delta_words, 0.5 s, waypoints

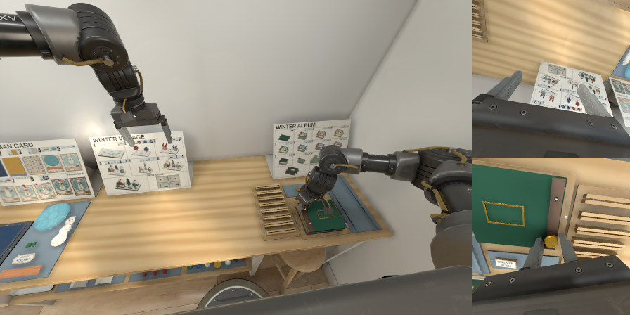R 300 654 330, 0 100 0, -90 0 -44, 32. L -282 335 400, 0 100 0, -99 0 -13, 110. Base. Camera 713, 0 72 70, 100 0 0

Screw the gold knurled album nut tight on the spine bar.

R up 1 near 1 ccw 70 L near 1 B500500500
